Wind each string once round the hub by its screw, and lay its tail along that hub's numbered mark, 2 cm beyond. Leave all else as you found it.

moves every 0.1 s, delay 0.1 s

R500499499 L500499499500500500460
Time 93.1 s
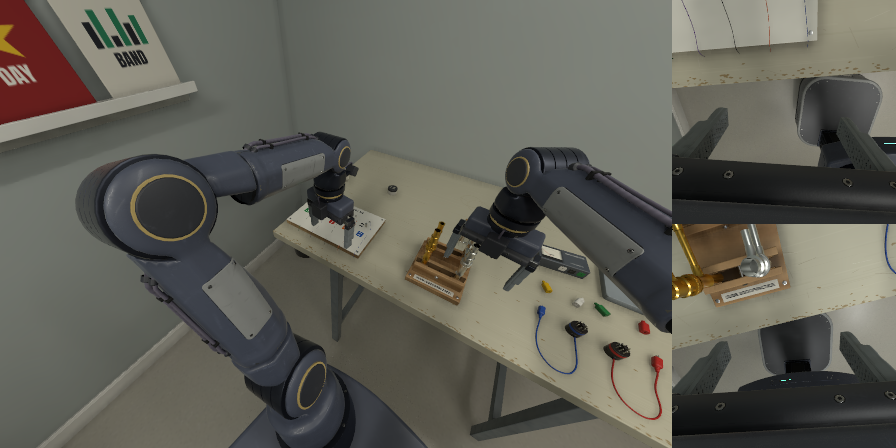C544 R571603324500600500573500432110e570541246 L494614360500600500573500432110e452537296

L505504500500499500460
L512511502500498500460
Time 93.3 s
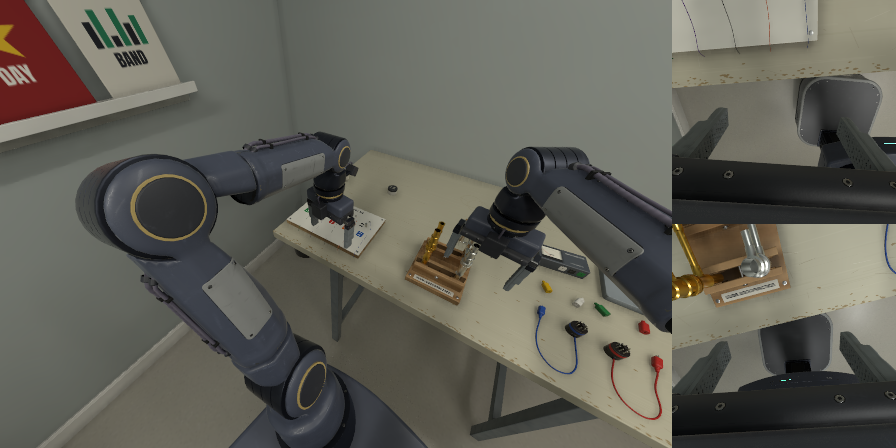C544 R571603324500600500573500432110e570541246 L494614360500600500573500432110e452537296

L521523505500496500500
L527533507500494500500
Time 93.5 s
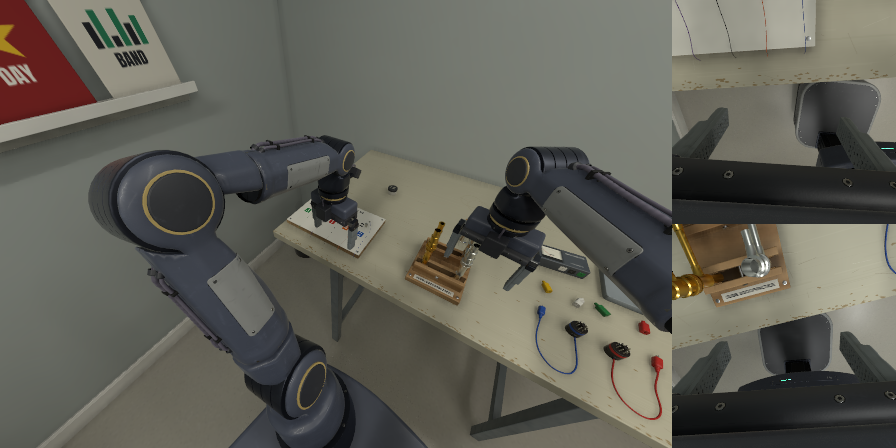C544 R571603325500600500573500432110e570541246 L497617361500600500575500433102e454537298

L529542507501493500460
L525545506501493500460
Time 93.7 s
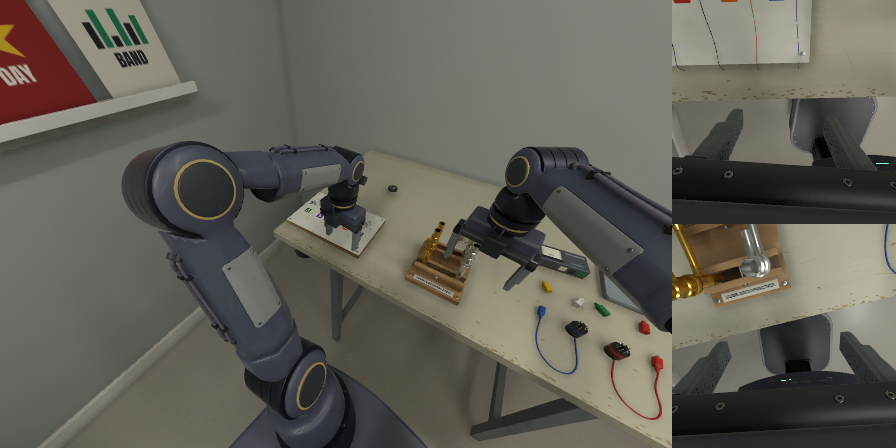C544 R571603324500600500573500432110e570541246 L505627363500600500578500438066e459538307

L518544503501493499460
L510539502501494499464
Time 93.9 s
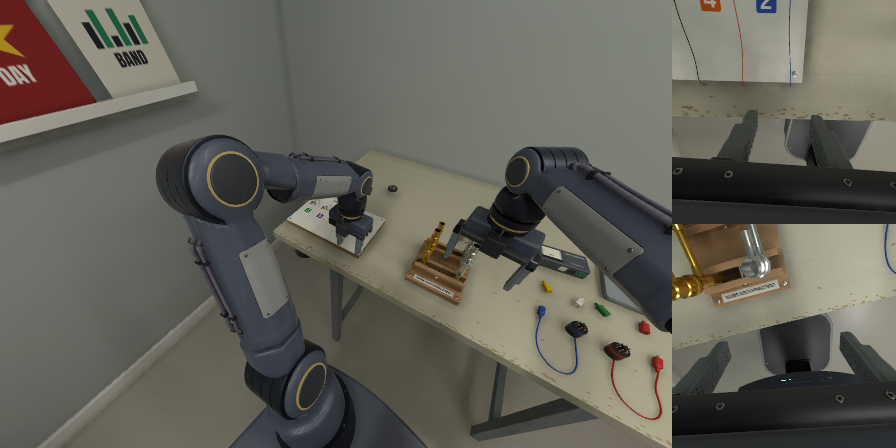C544 R571603324500600500573500432110e570541246 L509636364500600500581500442037e463539313

L504531500501496500500
L501523500
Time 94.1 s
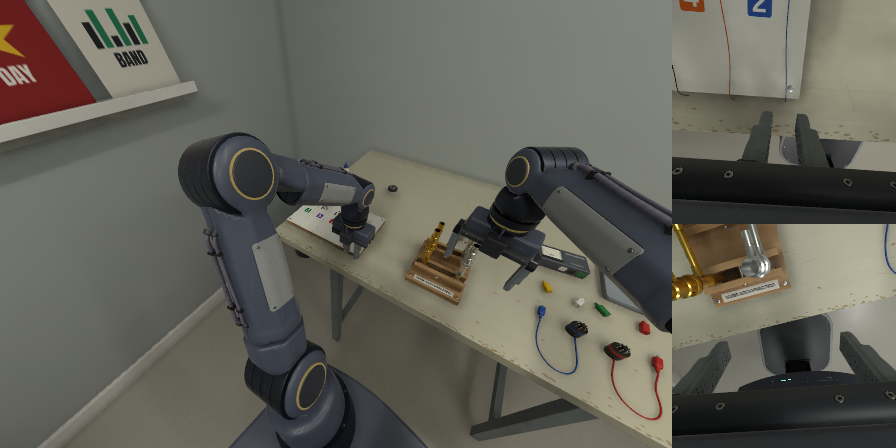C544 R571603324500600500573500432110e570541246 L510642364500600500583500444016e465540315

L500514500
L500508500
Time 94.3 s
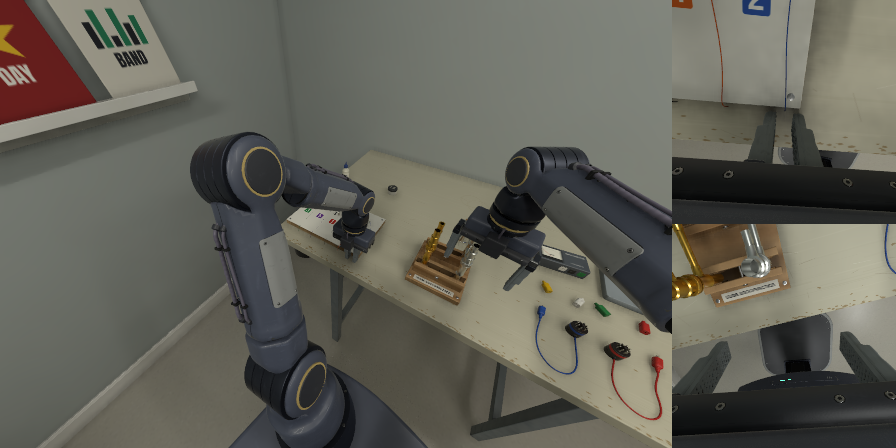C544 R571603324500600500573500432110e570541246 L510647365499600500583501445015e467541318

L500503499
hold
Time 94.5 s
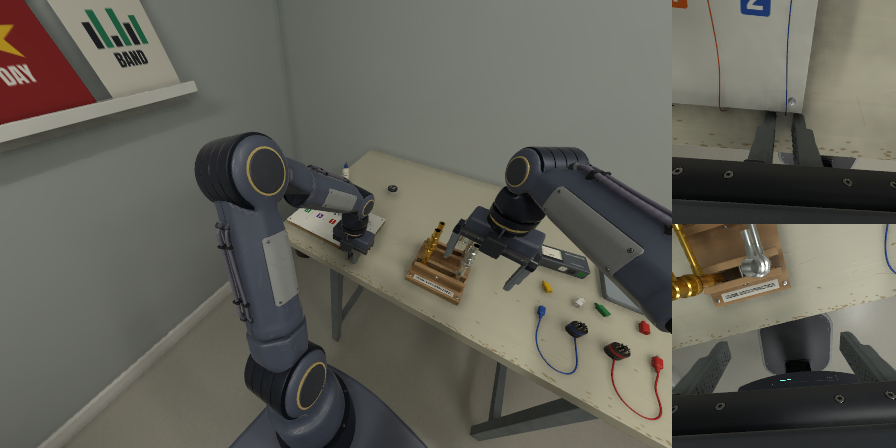C544 R571603324500600500573500432110e570541246 L510648365500600500583501445015e467542319

hold
hold
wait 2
